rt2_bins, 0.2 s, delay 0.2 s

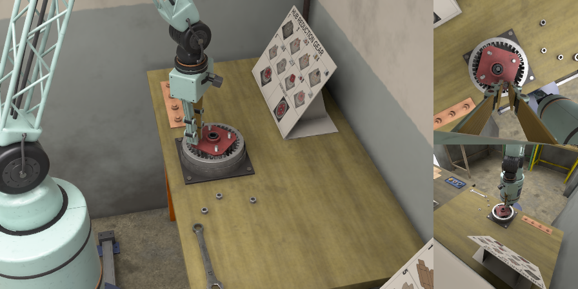R 208 -470 896, 0 0 -100, -82 58 0, 16. Camera -1043 -289 1938, 74 -15 -65, -21 -98 -1

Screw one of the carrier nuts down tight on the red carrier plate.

0 129 126 128 126 129 64 243
